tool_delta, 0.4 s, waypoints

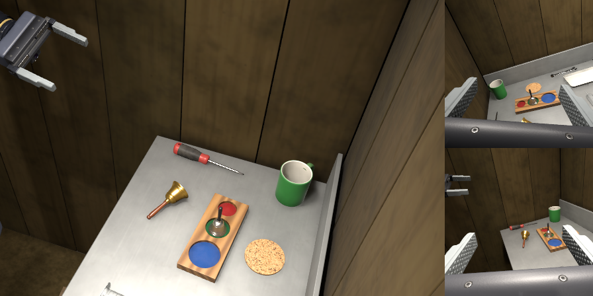R -304 595 290, 54 8 84, 84 7 -55, 110. L -256 566 758, 92 16 -37, -40 35 -85, 105. Camera 942, 7 71 70, 100 -9 0

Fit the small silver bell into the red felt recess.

R500500500 L483507590491481547486
